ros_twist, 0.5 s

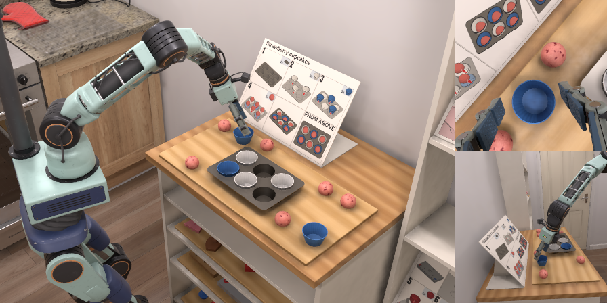R 613 83 88, 38 -14 -91, -33 -95 1, 83. Camera -115 -1353 1180, 34 72 -60, 90 -43 -1

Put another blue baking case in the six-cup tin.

twist: {linear: {x: 0.000, y: 0.002, z: -0.033}, angular: {x: 0.01, y: 0.00, z: 0.00}}
gripper: {position: 0.083}
